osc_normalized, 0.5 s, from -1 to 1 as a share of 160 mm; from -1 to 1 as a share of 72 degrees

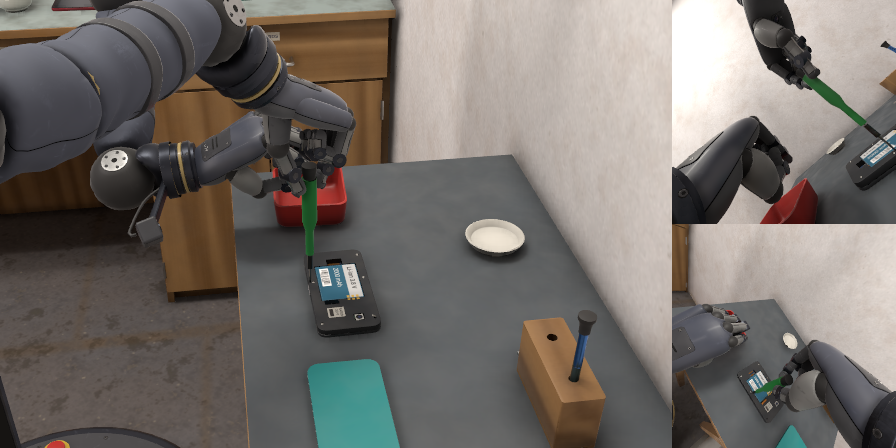R 424 -96 1024, 2 -3 -100, 79 61 0, 1, tips 16 37 124, 16 61 125, 7 45 63, -10 43 56, -22 42 51. L 419 21 961, 83 26 -49, -51 2 -86, 0, tips 21 -44 81, 17 -48 124, 6 -44 74, -10 -40 66, -23 -38 60. Base. Camera 509 -868 1489, -6 83 -56, 100 7 -1

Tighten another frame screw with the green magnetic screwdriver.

[0.010, -0.005, 0.002, 0.000, -0.002, 0.562, 1.00, 0.000, 0.000, 0.000, 0.000, 0.000, 0.000, 0.000, 0.000, 0.000, 0.000, 0.000, 0.000, 0.000, 0.000, 0.000, 0.000, 0.000, 0.000, 0.000, 0.000, 0.000, 1.00, 0.000, 0.000, 0.000, 0.000, 0.000, 0.000, 0.000, 0.000, 0.000, 0.000, 0.000, 0.000, 0.000, 0.000, 0.000, 0.000, 0.000, 0.000]
